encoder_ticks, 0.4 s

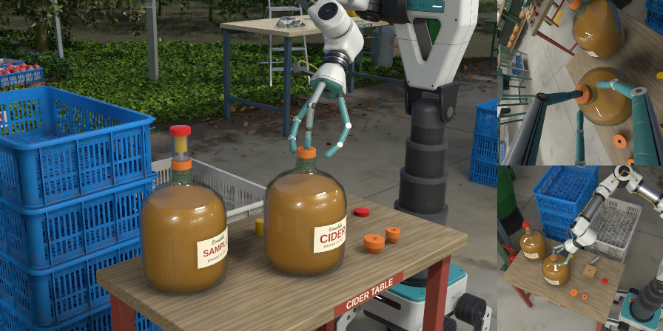R joints 112 14 -116 98 -120 51 81, 644 113 276, 65 25 -72, -67 -26 -69, 49, tips 0 -3 200, 39 22 199, -39 22 200. Torso joints 351. Camera 1658 1057 691, -63 -71 -32, -75 66 0
3326,2202,732,3161,686,2625,2969,49,0,-3,200,39,22,199,-39,22,200,351

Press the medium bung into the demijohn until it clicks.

3343,2204,728,3161,724,2621,2948,50,0,-1,195,40,23,200,-39,22,200,350
